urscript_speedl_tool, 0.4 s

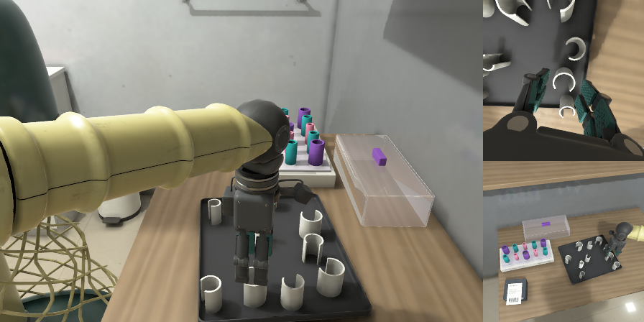R 22 436 478, 0 100 1, -17 0 -99, 58. Base. Camera 526, 0 47 88, 100 0 0

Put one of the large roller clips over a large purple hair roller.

speedl(in_tool([0.000, -0.001, 0.007, 0.00, 0.00, 0.00]), a=5)
rq_move(124)
set_base([0.000, 0.000, 0.000])
